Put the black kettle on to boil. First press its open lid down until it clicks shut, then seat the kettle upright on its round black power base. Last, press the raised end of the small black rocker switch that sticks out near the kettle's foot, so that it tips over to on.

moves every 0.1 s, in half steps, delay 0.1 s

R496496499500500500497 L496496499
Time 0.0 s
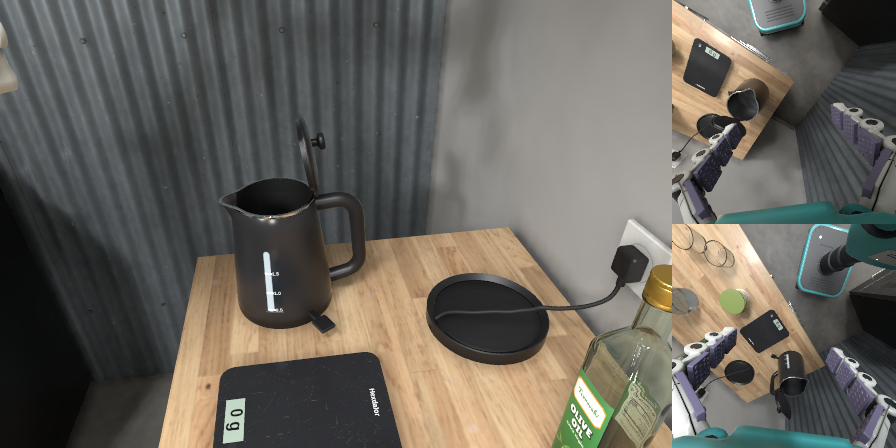C533 R447516314500600500421500561116e349436273 L435513415500600500421500561116e341448361

R502500511500492500500
R512506526500480500491
R527512549500462500500
R541518571500446500493
R551524587500432500500
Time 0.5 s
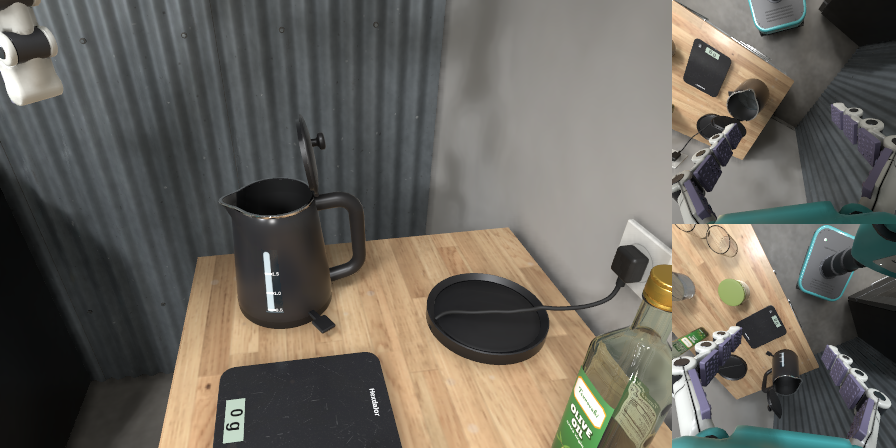C533 R451518321500600500411500546101e357435275 L434513415500600500421500561116e342448361

R557528600500424500493
R560528605502420498500
R562528607502418498493
R562530607502416498500
R562530607502416500493
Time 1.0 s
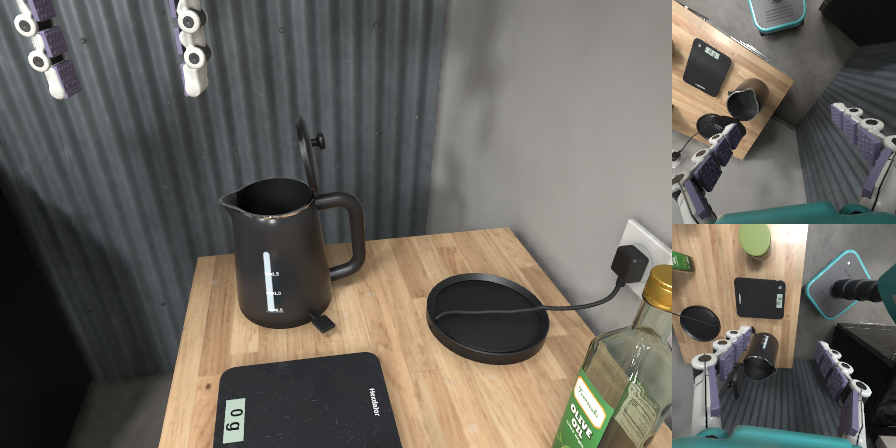C533 R465525343500600499401500490088e378434287 L435513415500600500421500561116e341448361

R562530607502416500500
R562530607502418498493
R562530607502418498500
R562530607502416498493
R562528607500416498500
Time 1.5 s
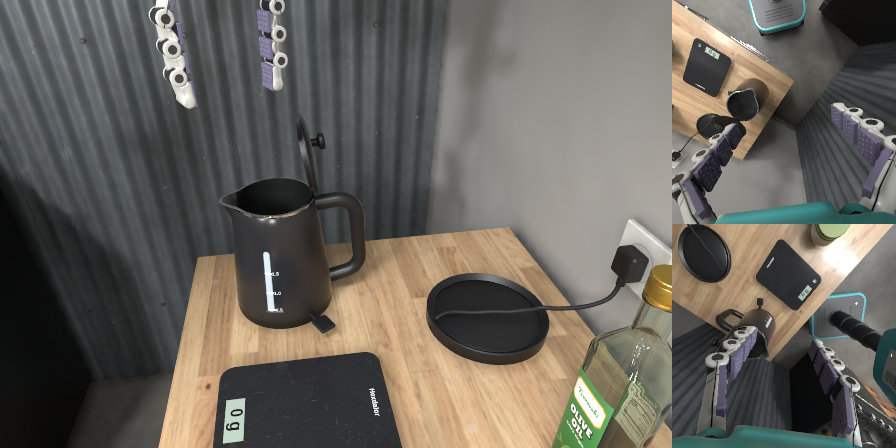C533 R478532365499600500424499435068e397440302 L435513415500600500421500561116e341448361

R562528607500416498493
R562528607502418498500
R562530607502418500494
R560528605502420500500
R557528600502422498496
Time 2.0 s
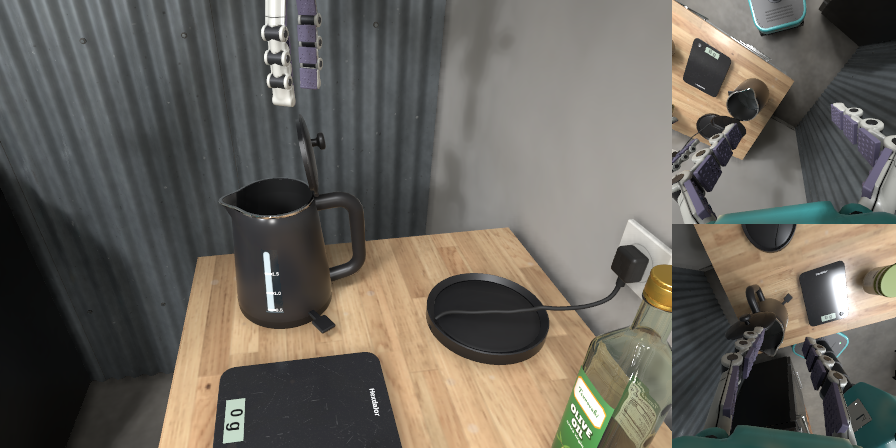C533 R492539388499600499474499403056e413454319 L435513415500600500421500561116e341448361

R549524587502432498500
R538518569502444498500
R525510547502462498500
hold
hold
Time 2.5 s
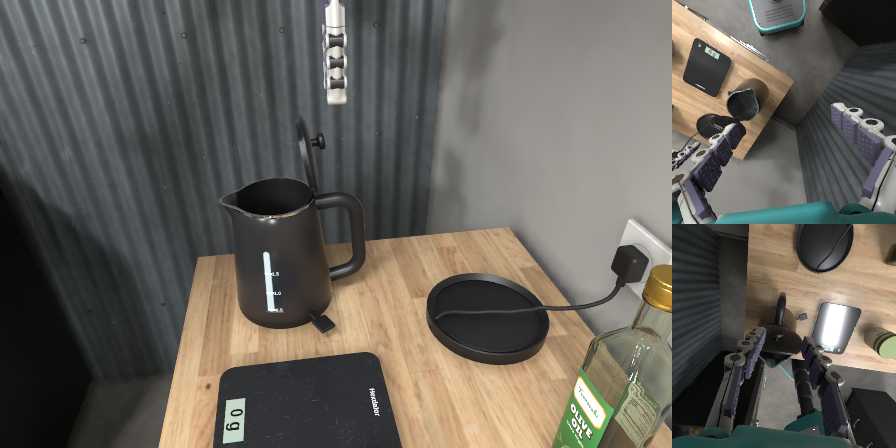C533 R500543402500600500511500401052e421468329 L435513415500600500421500561116e341448360

R498496500500498498500
hold
hold
R490518500500500500497
R482542501500500500494
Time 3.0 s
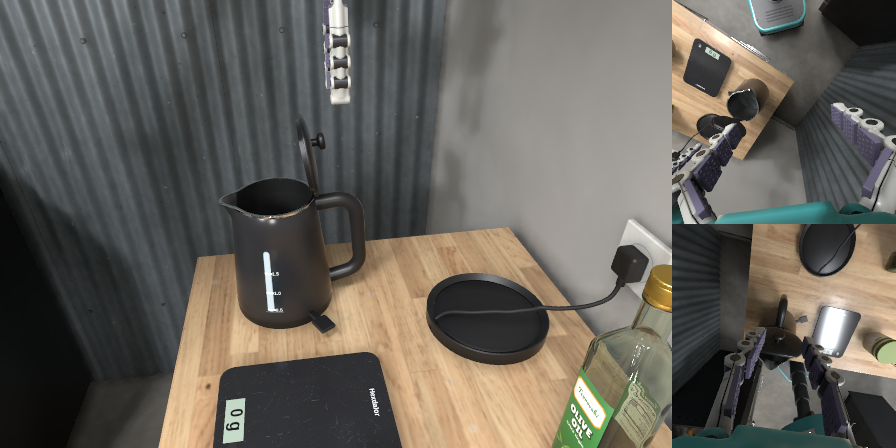C533 R500544402500600500512500401052e421468329 L435513415500600500421500561116e341448360

R466566499
R450572498
R432558493
R420538491
R415526488
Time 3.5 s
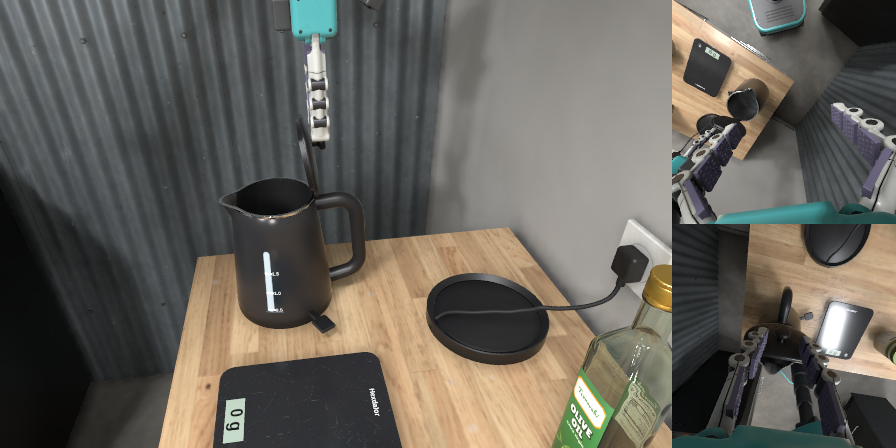C533 R490557401500600500512500401046e417464328 L435513415500600500421500561116e341448360

R415526488
R421534489
R427544490 L498498500
R436552494
R446556493
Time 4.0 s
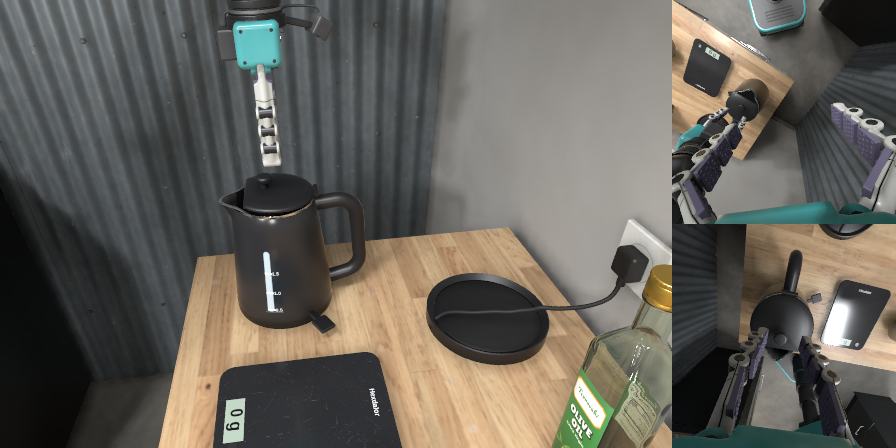C533 R475565399501600500512500401046e410458327 L435513415500600500421500561116e341448361

R458554495
R470550495
R482542497
R490534496
R496530499
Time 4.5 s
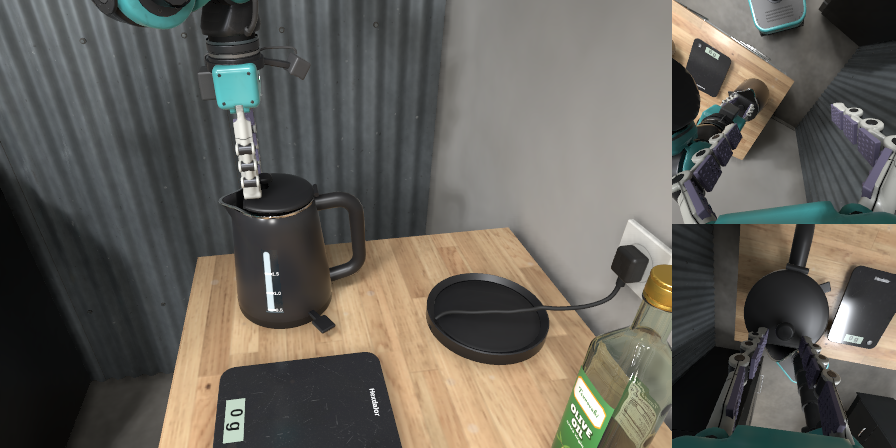C533 R469576398500600500512500401046e411460330 L435513415500600500421500561116e341448361

R498528500
R498524498
hold
hold
hold
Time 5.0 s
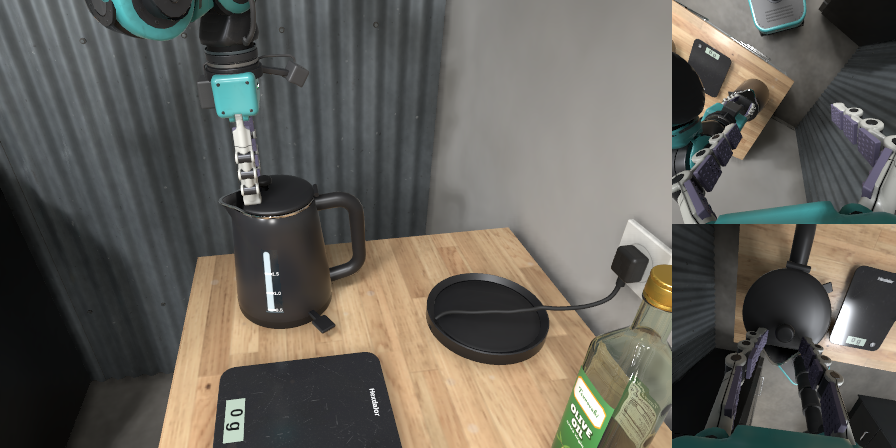C533 R469577398501600501512501401051e411461330 L434513415500600500421500561116e342448361

R498522500497498504494
hold
hold
hold
hold
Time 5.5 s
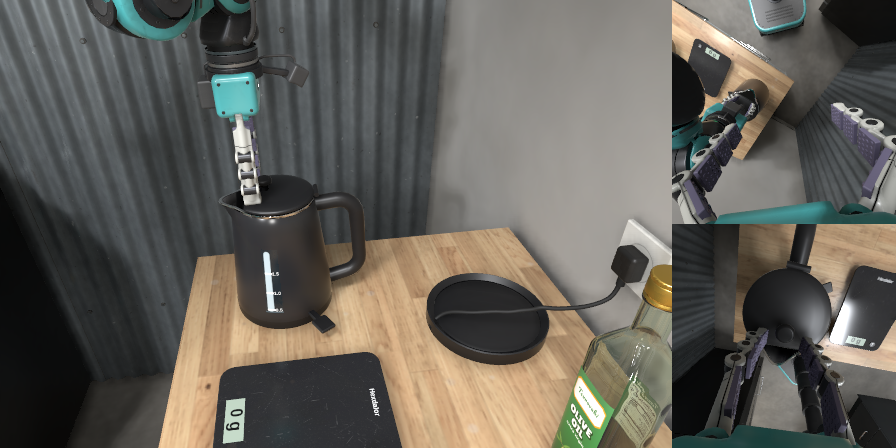C533 R469577399501600500512500401050e411461331 L434513414500600500421500561116e342448361

hold
R500498498
R506476499499500504505
R534462503499500506500
R566454506501500508503
R594468509500500512500
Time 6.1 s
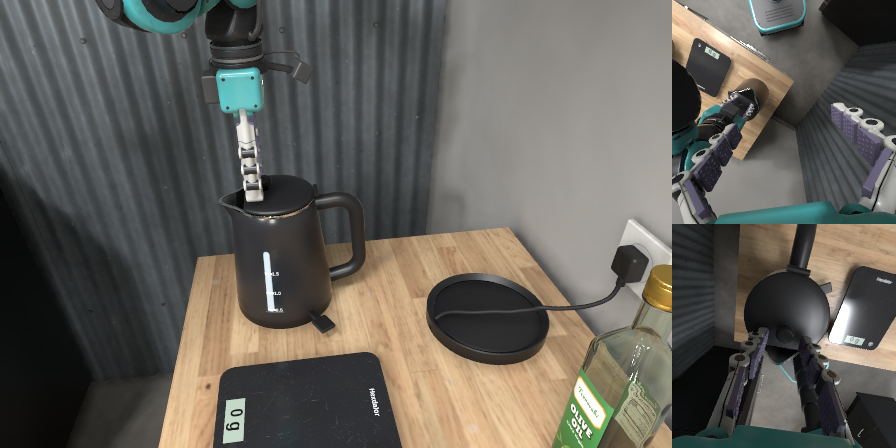C533 R472574399499600500512500401048e413462330 L435514415500600500421500561116e341448361

R614490512502500514500
R623508514501500516500
R625514516501500516503
R607512513502500514500
R584508509502500511500
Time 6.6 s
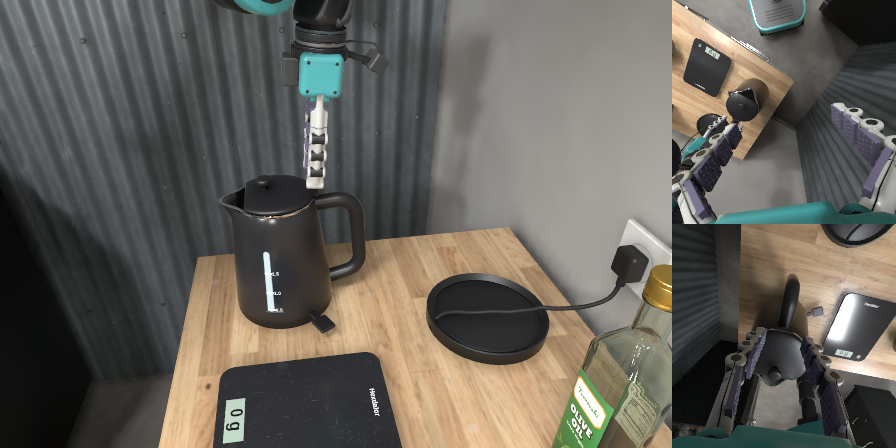C533 R497574402487599500513502401052e430484334 L435514415500600500421500561116e341448361

R548504504
hold
hold
hold
hold
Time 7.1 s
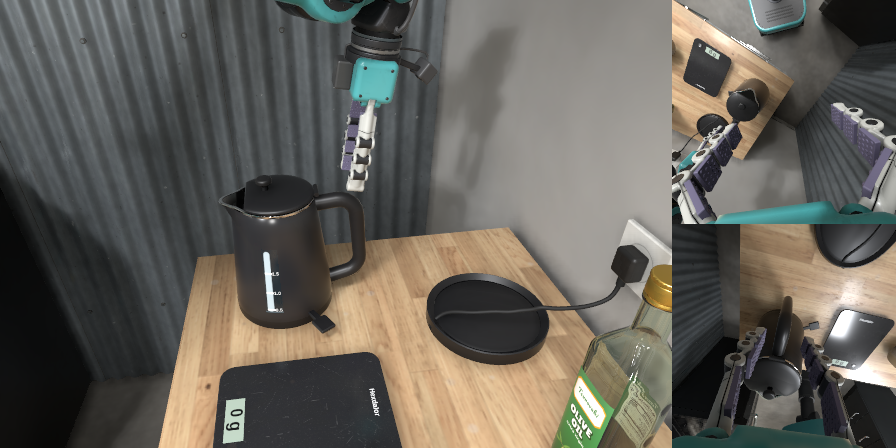C533 R505575403483599501512503401052e434493335 L435513415500600500421500561116e341448360

hold
hold
hold
R494492499
R492492499
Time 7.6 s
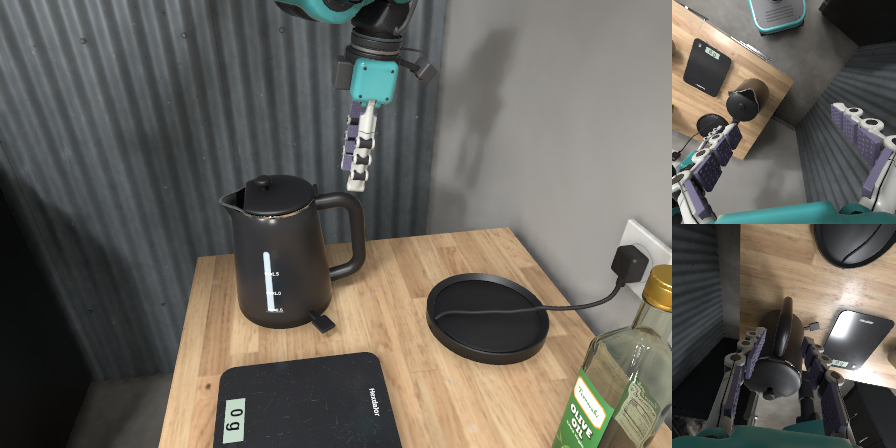C533 R505575403483599501512503401052e434493335 L435513415500600500421500561116e341448360

hold
hold
hold
R490520498498500502500
R482548497
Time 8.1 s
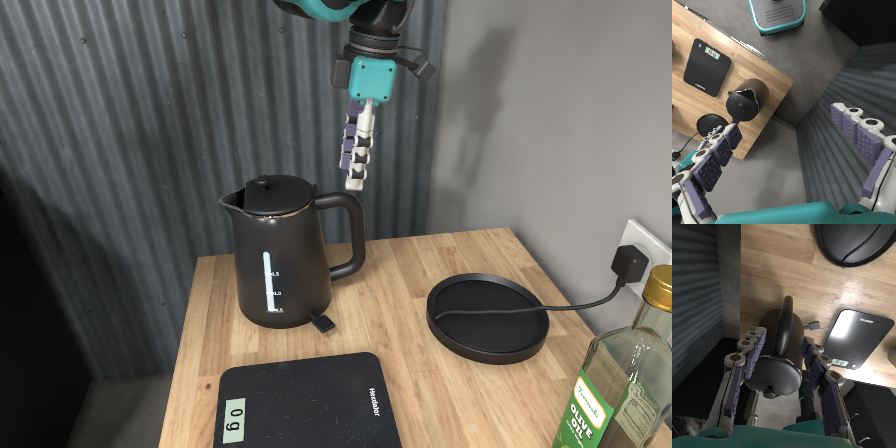C533 R505575403483599501512503401052e434493335 L435513415500600500421500561116e341448360

R474582496497498504500
R470602495495498505496
R466612497
R466610497495500503490
R468594495497500504500
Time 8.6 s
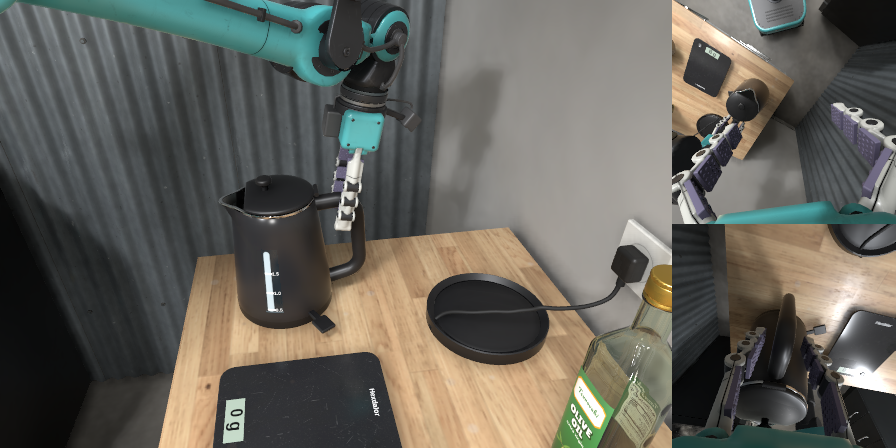C533 R499596403480598498513501401042e435500338 L435513415500600500421500561116e341448360

R474572496
R482542497
R490518498
hold
R496498499500500500460
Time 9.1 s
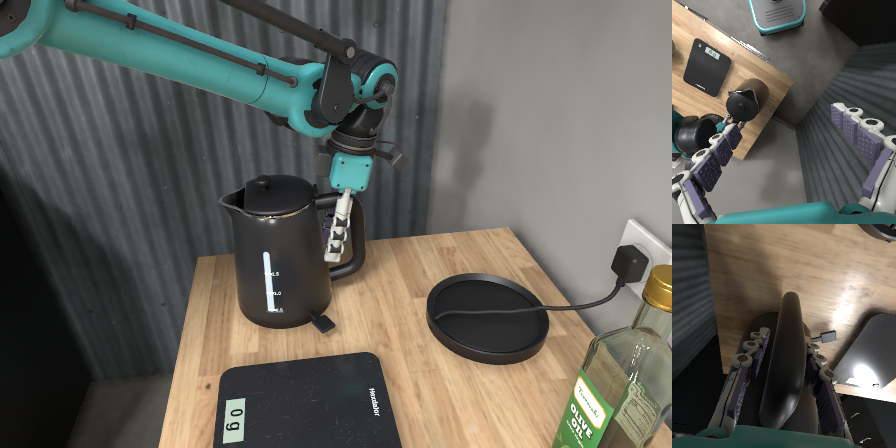C533 R496606402479598497513500401042e435505339 L435513415500600500421500561116e341448360

R496496499500500500460
R498496500500500500460
R498496500500500500469
R496496497
hold
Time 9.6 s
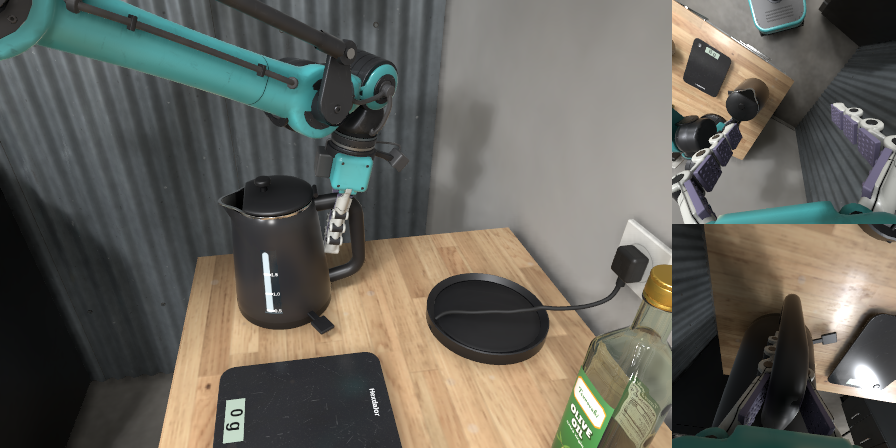C533 R497606402480598498513500401001e435505339 L435513415500600500421500561116e341448360

hold
hold
R494480499
R494462499
R496442499
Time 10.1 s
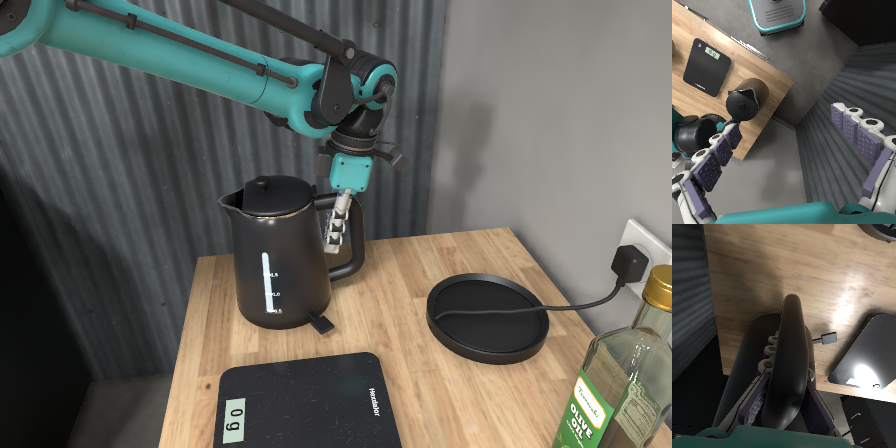C533 R497605402481598498513500401001e434503339 L435514415500600500421500561116e341448360

R494424497
R496416499498500510500
R496426497
R496448499
R496470499
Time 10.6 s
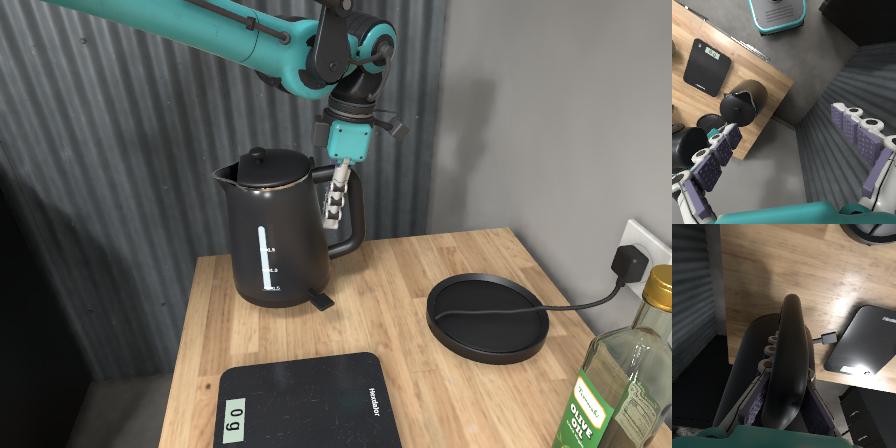C533 R496593402481598497513500401001e433495337 L435513415500600500421500561116e341448360

hold
hold
hold
R496486497499500508500
hold
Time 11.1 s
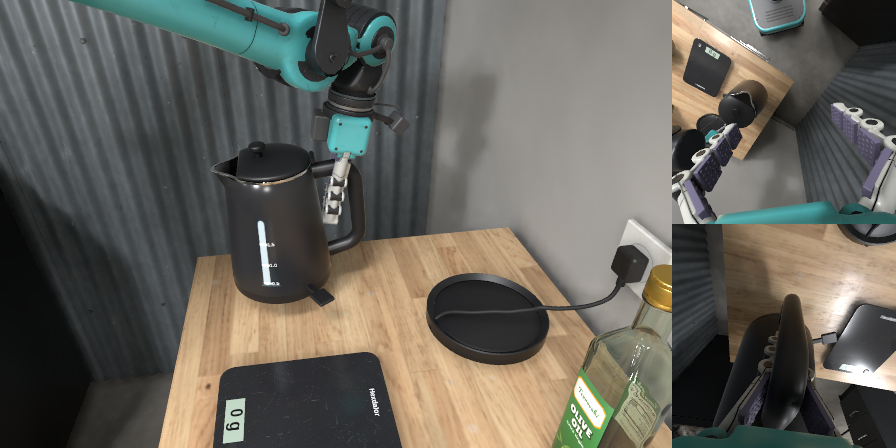C533 R496592402481598497513500401001e433495337 L435514415500600500421500561116e341448360

R503488492499506508500
R515488484499516506500
R531488473499528506500
R545486459499540506500
R557486448499550506500
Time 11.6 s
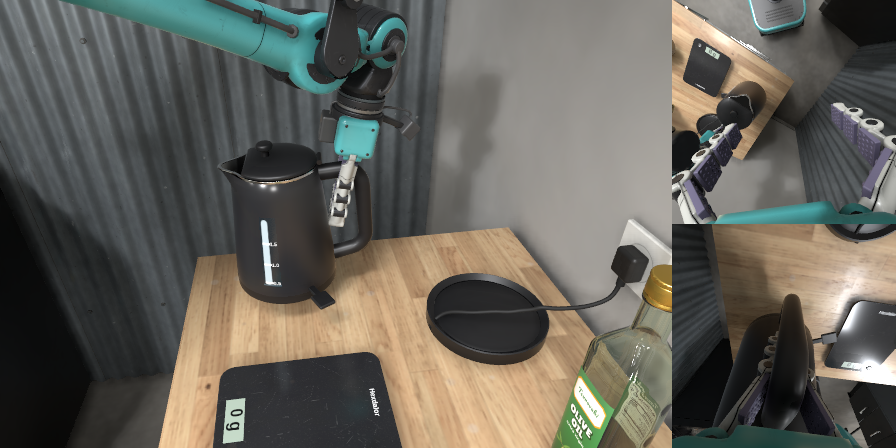C533 R501592398480598500499500400001e435496335 L435514415500600500421500561116e341448360

R562486439499556506500
R563486435499562506500
R561486435499564504500
R556486438501564504500
R554486440501564504500
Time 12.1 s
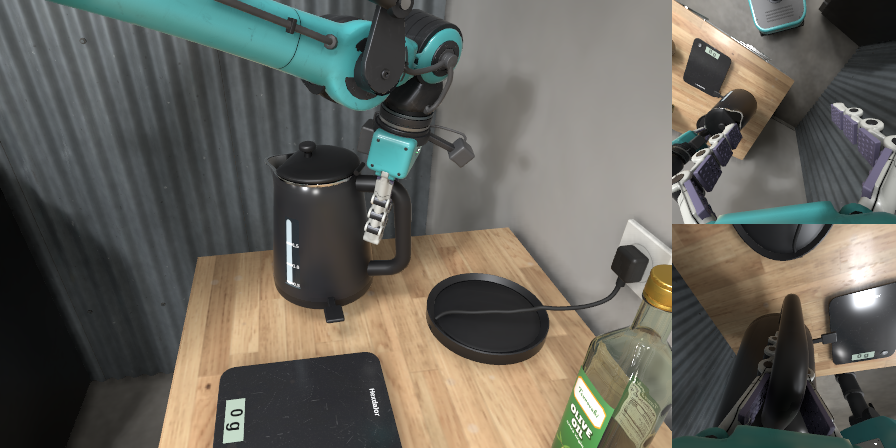C533 R515592386482598508456499410001e441495327 L435514415500600500421500561116e341448360

R550486441501566504500
R548486443501566504500
R543486446501566504500
R540486450501566504500
R536486455503566505500
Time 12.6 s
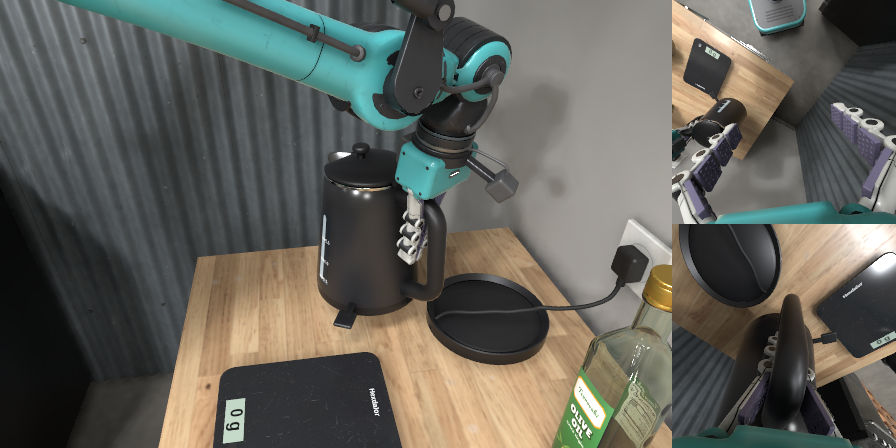C533 R526592374488598514419498442001e444493320 L435514415500600500421500561116e341448360

R535486459504564503500
R532484463504564503500
R532484467504566501500
R529484472504566501500
R528486476506566501500
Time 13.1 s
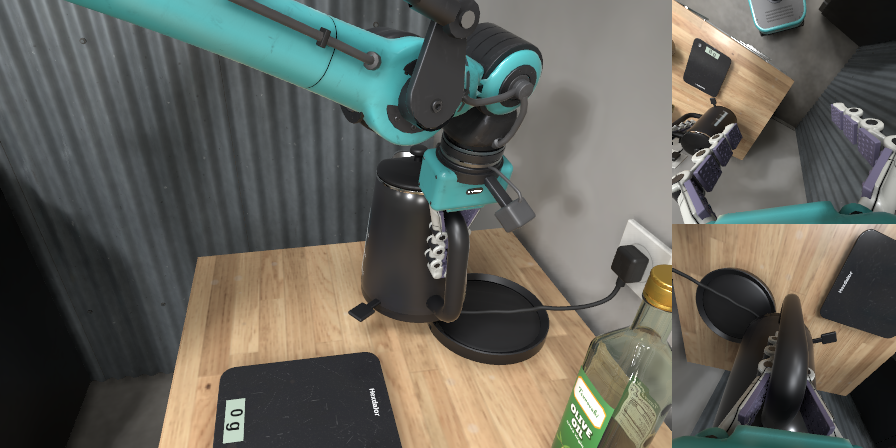C533 R533592367496598517401498487001e445491315 L435514415500600500421500561116e341448360

R527486480506564501500
R529486486506564499500
R530488491504562499500
R529490495504558499500
R531498495504546499500
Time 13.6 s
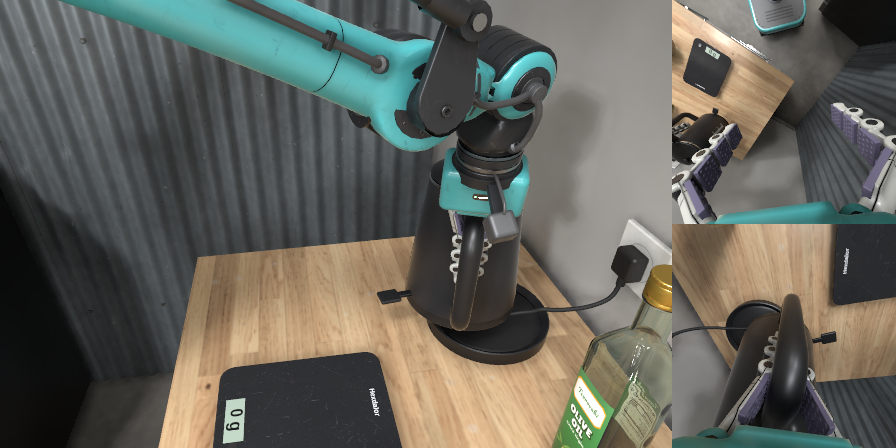C533 R541592364504599516406498533001e446492314 L435514415500600500421500561116e341448360

R533506495507530497500
R527508494507516497500
R517502495
hold
R498490498505502493500
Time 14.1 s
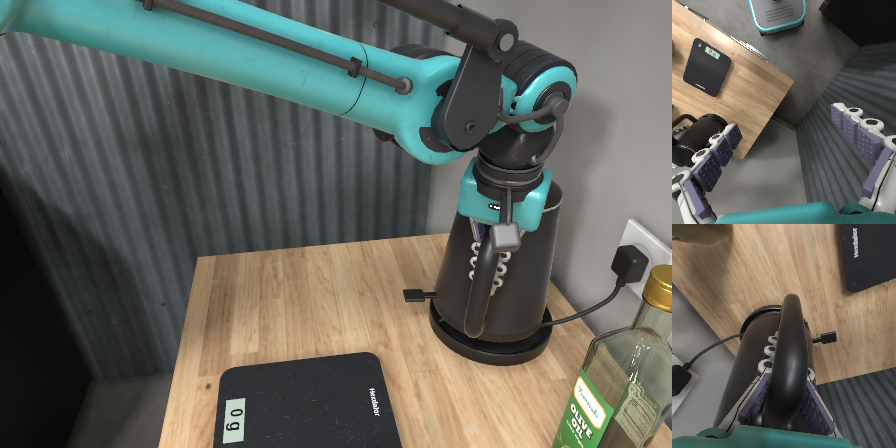C533 R546595363505599515411497546001e448499314 L435514415500600500421500561116e341448360

R496486499508502491500
R496486499508502491500
R496486499509500491500
hold
hold
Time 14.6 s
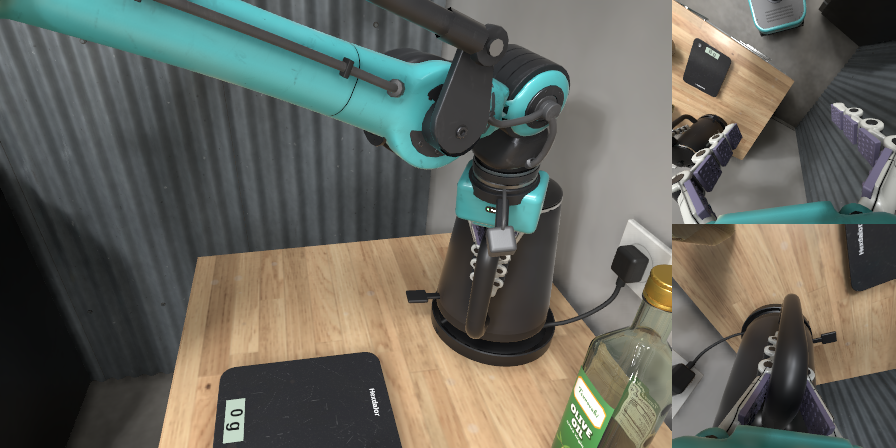C533 R546596364509598517411500546001e448496314 L435514415500600500421500561116e341448360

hold
R500498500507500495500
R504508503509500495500
R506516501511500496500
R504516501
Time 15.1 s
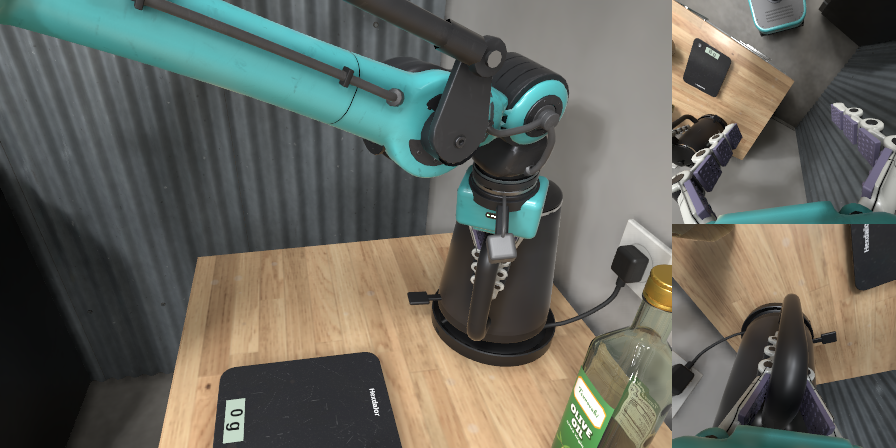C533 R547598364509598519411500546001e448498314 L435514415500600500421500561116e341448360

R500514498
R496510499
R496506499
R498510502498502502540
R498508502496500501540
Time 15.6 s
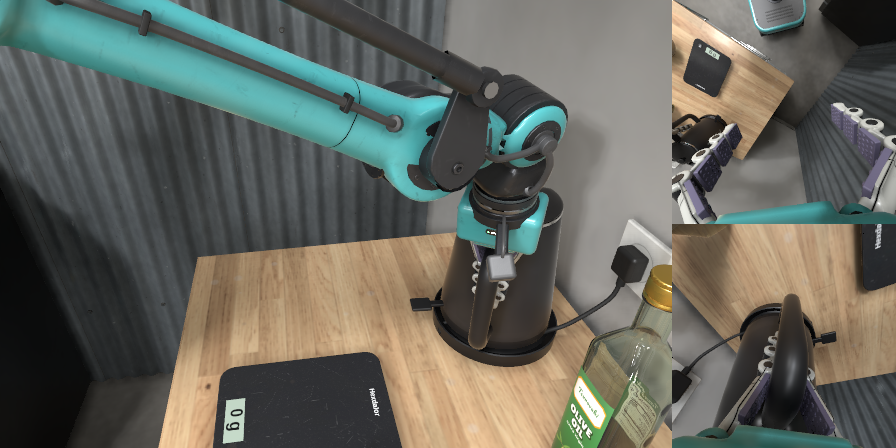C533 R547601364510597521411500546001e449500313 L434513414500600500421500561116e341448360

R498506502498500502540
R498504502500500500540
R498498500500500500526
hold
hold
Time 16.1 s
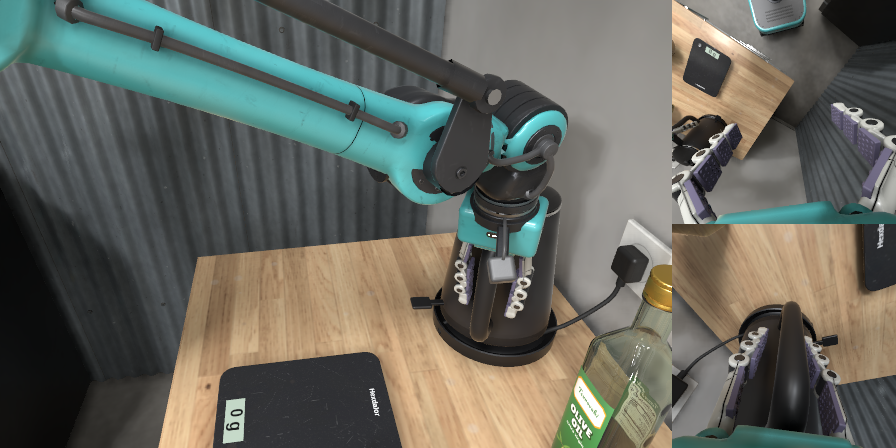C533 R548602364510598520411500546048e449502314 L435513415500600500421500561116e341448361

R496494499
hold
hold
hold
hold
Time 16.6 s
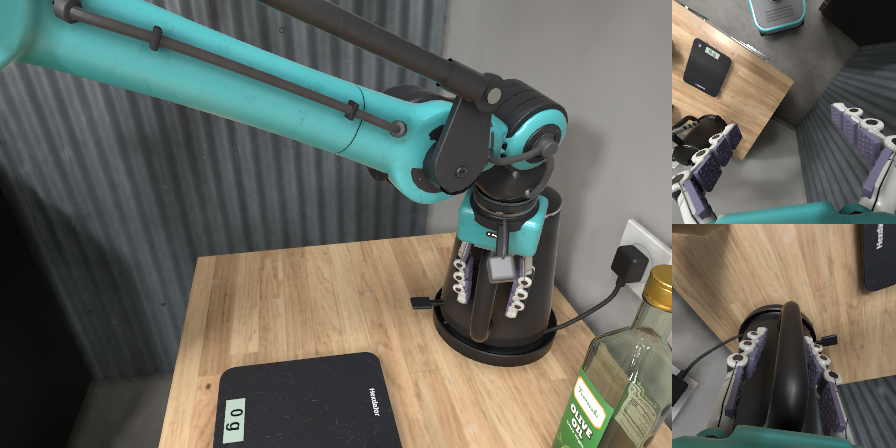C533 R548602364510598520411500546048e449502314 L435514415500600500421500561116e341448361

hold
R491472491
R487446482
R481412469
R476390460498502500503
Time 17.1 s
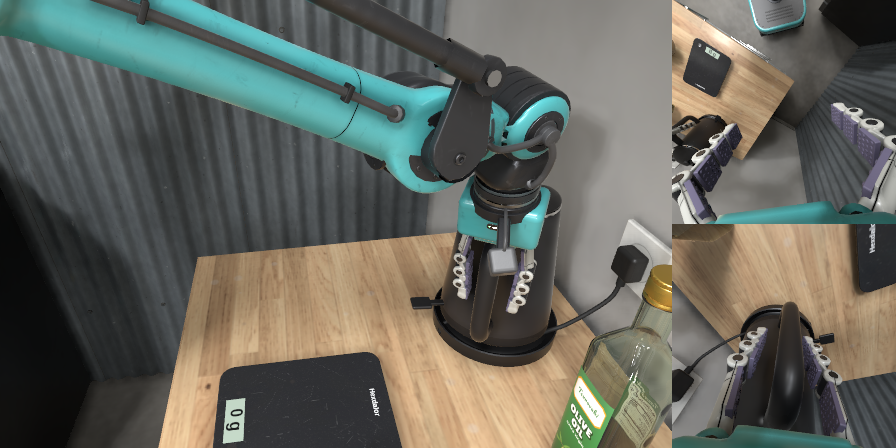C533 R546596362510598520411500546049e448495312 L435514415500600500421500561116e341448361

R471376455
R468376456498504500497
R462396470500514500500
R454428487502526498490
R448464508503538496500
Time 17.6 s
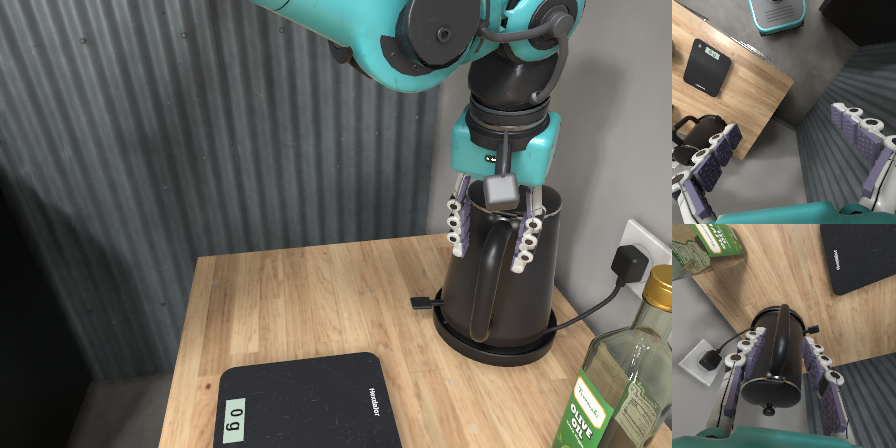C533 R540574354512598519415500552042e439474308 L435513415500600500421500561116e341448361

R448492522505544497493
R451514531505546497500
R456528535505546497493
R463540539503546494500
R469550544503548494492
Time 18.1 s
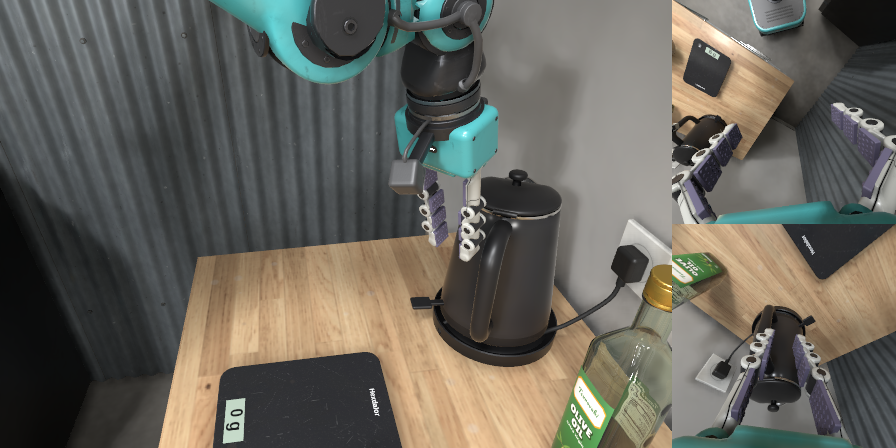C533 R531577360520597516436501577028e433468311 L435513415500600500421500561116e341448361

R474564547503548494500
R480574549503548494492
R486582552503546494500
R488584553503546494494
R487586555503546494500
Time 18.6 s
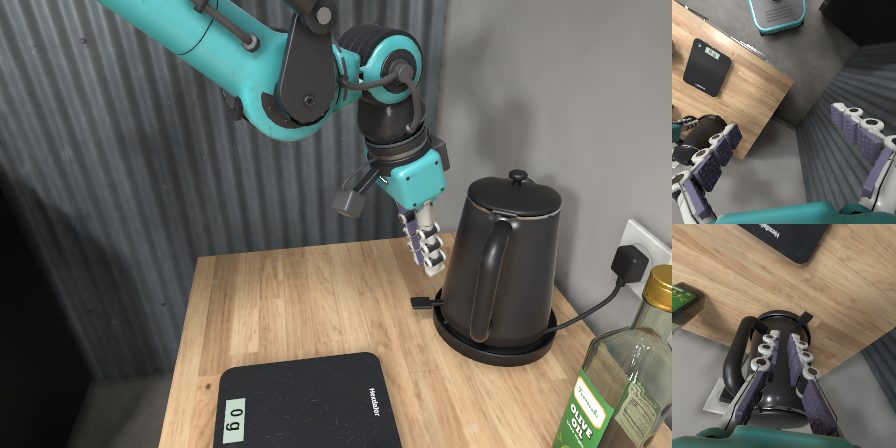C533 R527593371529595510466501594006e435476320 L435513415500600500421500561116e341448361

R488586553503546494494
R488578549503544494500
R489566541501536494500
R492540527501524496500
R494518513
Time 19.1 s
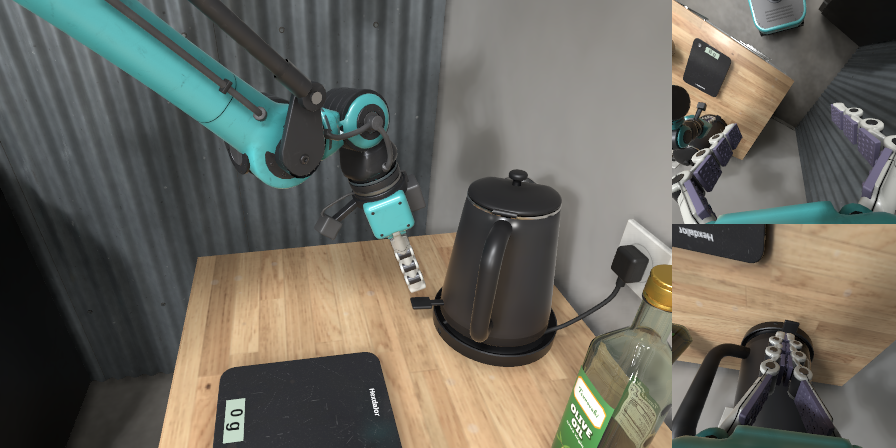C533 R526609380534594502494500600000e436490330 L435514415500600500421500561116e341448360

hold
hold
hold
hold
R500472486500490500510
R502448472500478502513
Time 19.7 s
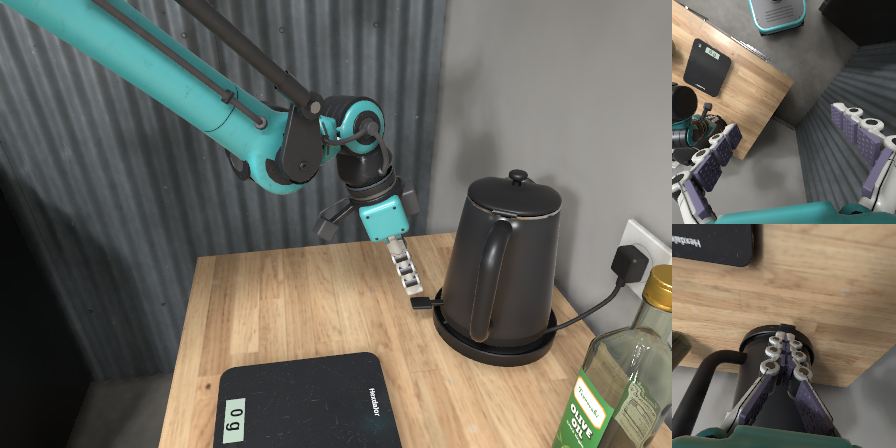C533 R525610381534594501495500600000e436490330 L435513415500600500421500561116e341448361

R505420456500464502500
R506404448500456502510
R507396444500452502500
R507394444499450504508
R509394445497450504500
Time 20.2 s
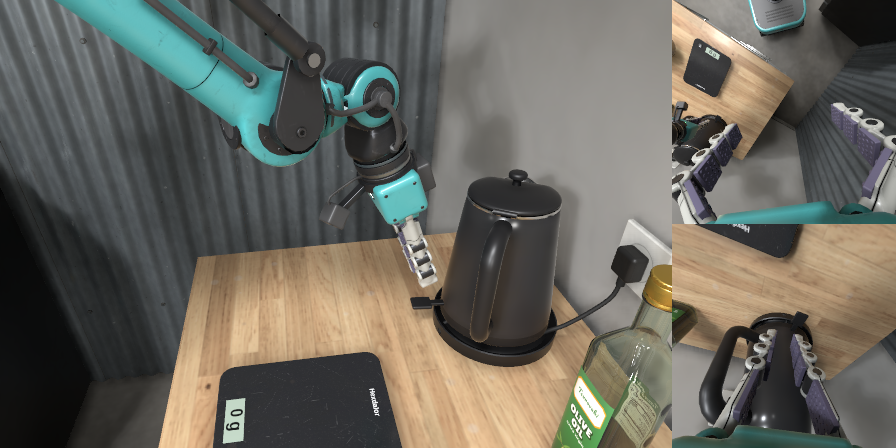C533 R527593371531595510469500595025e434474319 L435513414500600500421500561116e341448361

R511398445497450504507
R516408452497452504500
R523420459497452504507
R532436467495452503500
R541452474495450505506
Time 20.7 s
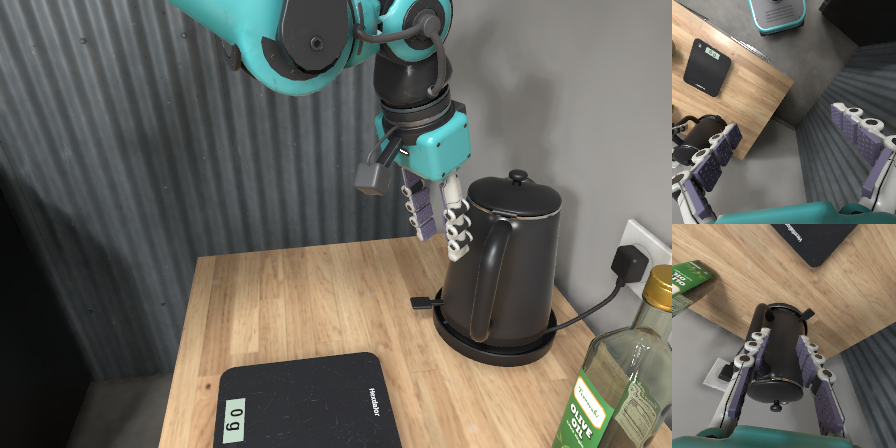C533 R531574361523596518437501578042e432466310 L435513415500600500421500561116e341448361

R547468483493450505500
R553476488493452505505
R552482492493456505500
R544486493493462505500
R527490496495474503500
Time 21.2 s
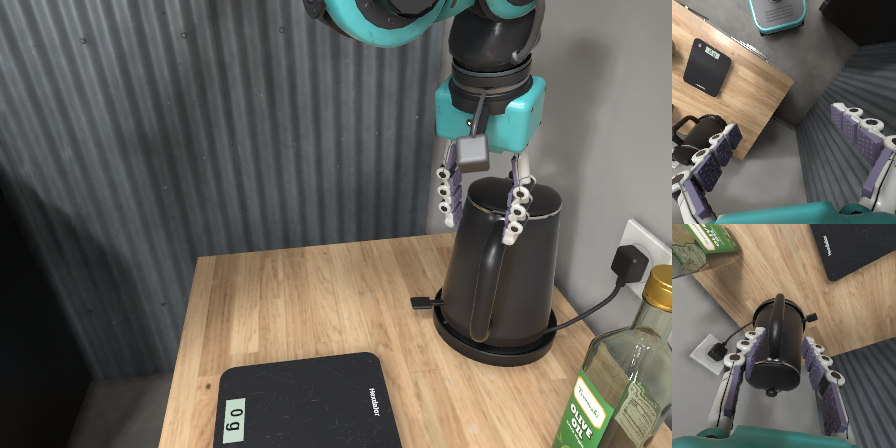C533 R542569358512597519415500552053e440476309 L435513415500600500421500561116e341448361

hold
R500494498
R498496498500500498500
hold
R498496500
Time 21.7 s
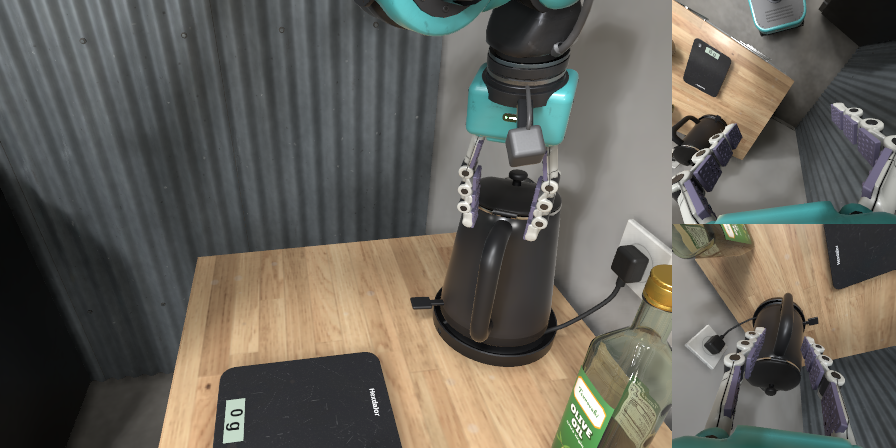C533 R545568358509598519411500545053e442479309 L435513415500600500421500561116e341448361

R497508504
R501532508
R503562517498500498497
R506590523
R508606528
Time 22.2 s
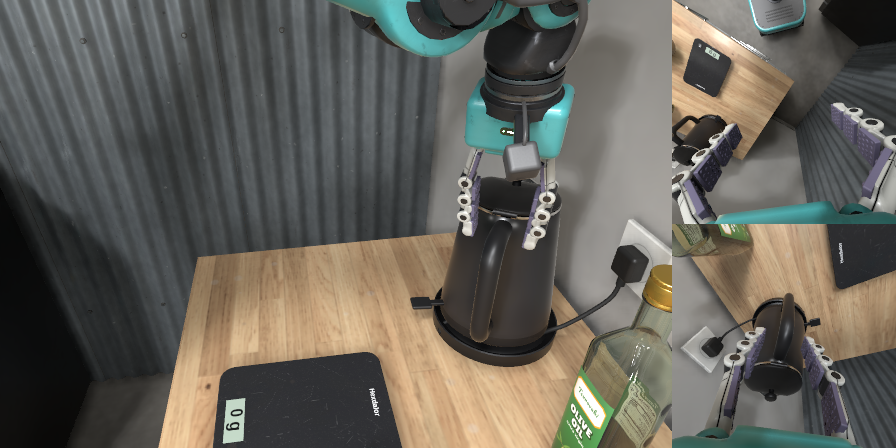C533 R545575360510598518411501545052e444484311 L435513415500600500421500561116e341448361

R510612528498500498500
R508600526498500498492
R507582519
R504554513
R501528506
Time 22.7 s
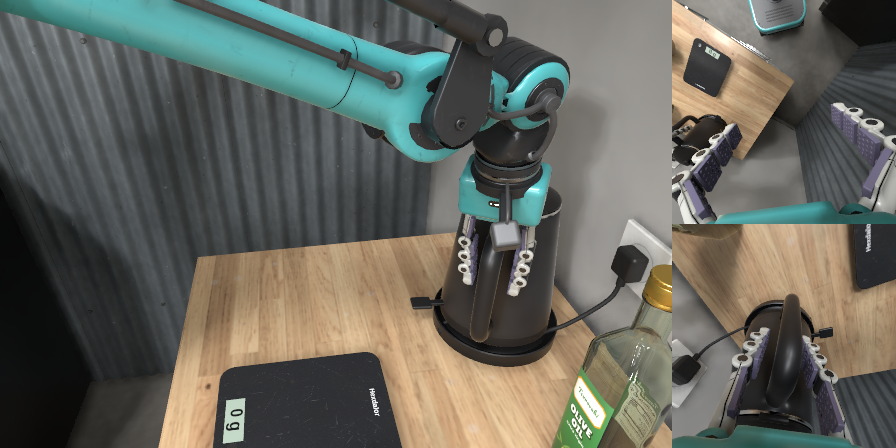C533 R548597365511598517411502545042e448499315 L435513415500600500421500561116e341448360

hold
hold
R496496501500500500460
R498496502500500500460
R498496500500500500460
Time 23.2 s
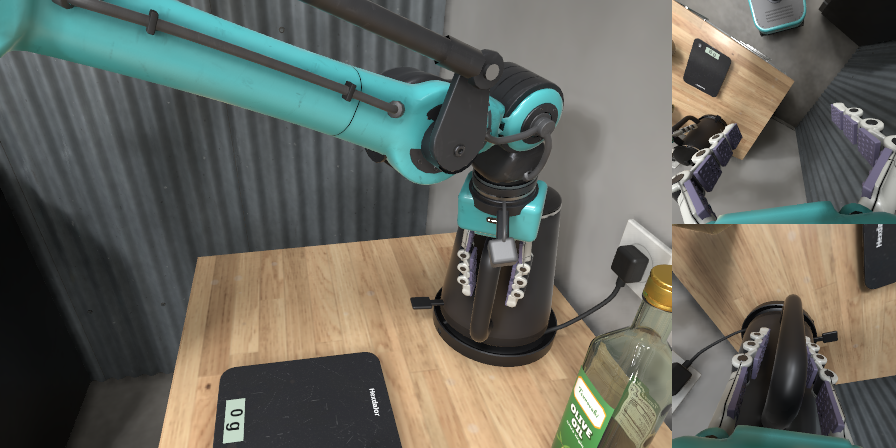C533 R548599365511598517411502545036e449501315 L435513415500600500421500561116e341448361

hold
hold
R496494499
hold
hold
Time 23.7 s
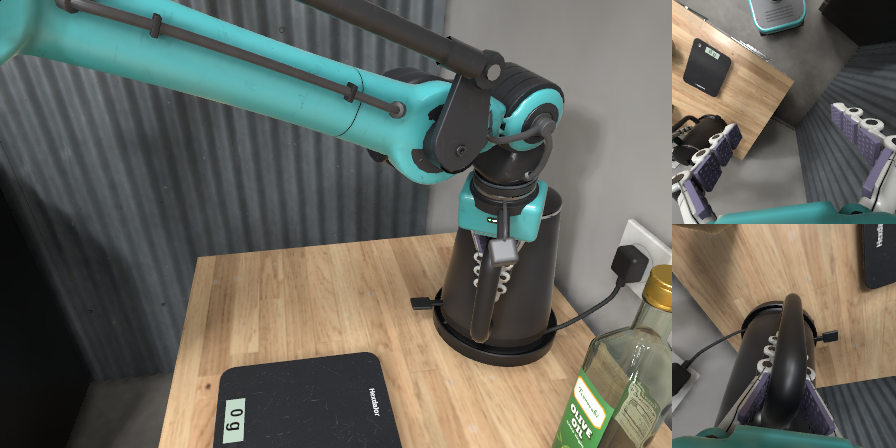C533 R548600366511598517411502545003e449502315 L435513415500600500421500561116e341448360

hold
hold
R496492497
hold
hold
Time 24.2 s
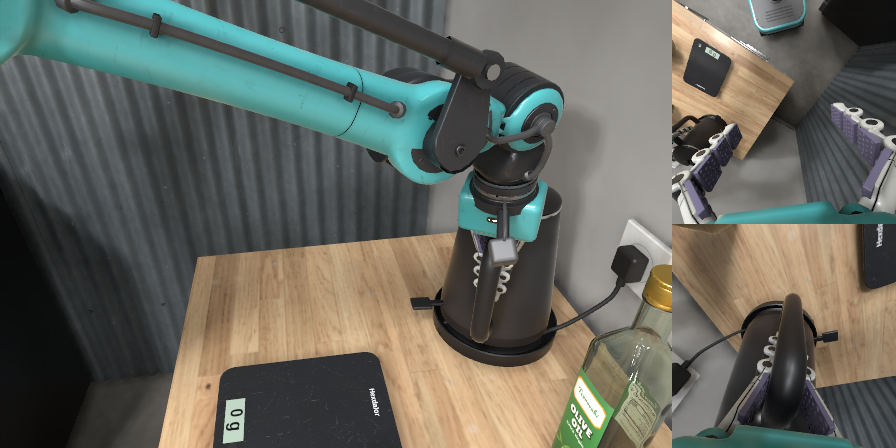C533 R548600366511598517411502545003e449502315 L435513415500600500421500561116e341448360

R495474493506500499500
R489458492511502498500
R473450506515506496500
R452452525515510494500
R432462546513512494500
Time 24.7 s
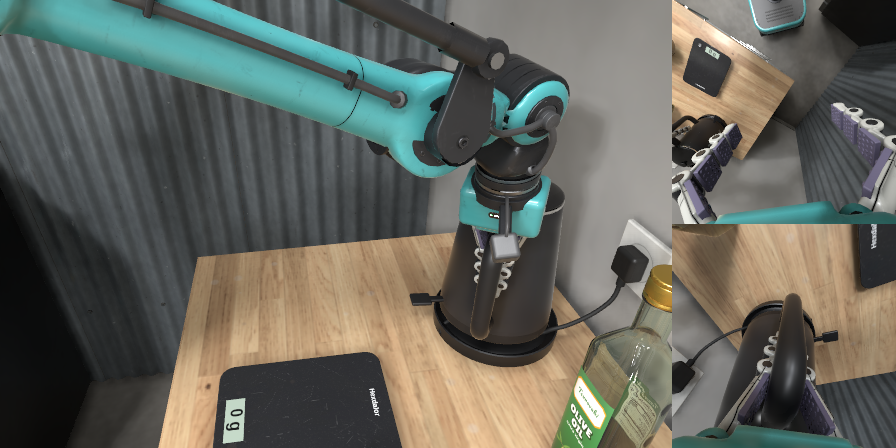C533 R547596365511597520412501547003e447493314 L435514415500600500421500561116e341448360

R422466556509514495500
R421476564507516497500
R423482565507516497500
R423486563509516497500
R426488559509514497500
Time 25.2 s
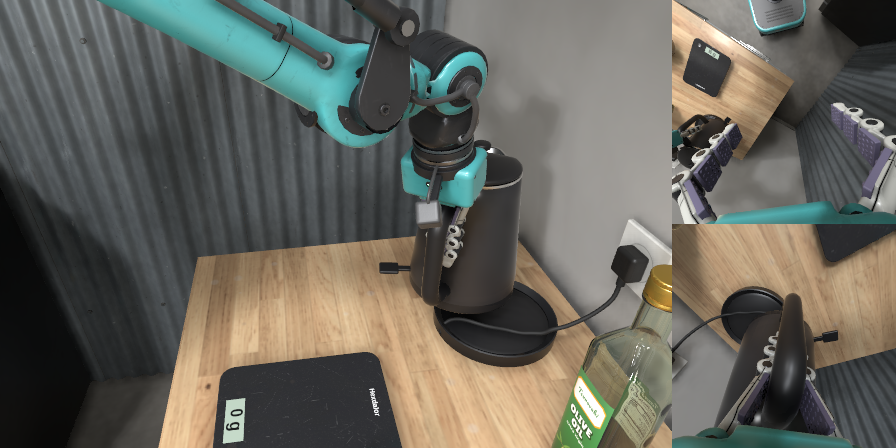C533 R532593378515597520418501557003e439483320 L435514415500600500421500561116e341448360

R433486554509512497500
R444486546507510497500
R463486529
R480488513
hold
